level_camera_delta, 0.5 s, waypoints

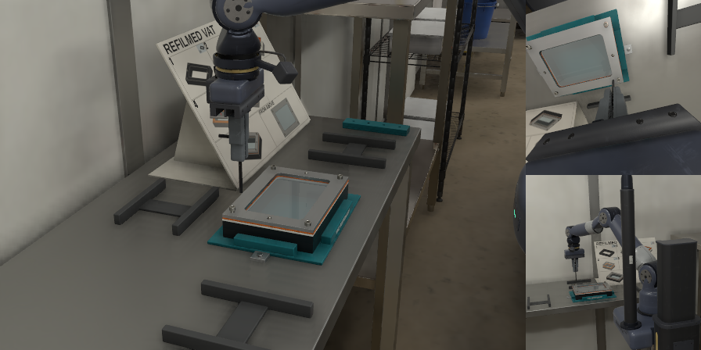R -39 374 939, 0 100 0, -31 0 -95, 4. Base. Camera 1382, 0 40 91, 100 1 0

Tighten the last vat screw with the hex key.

R488511492500478500496 B500500500
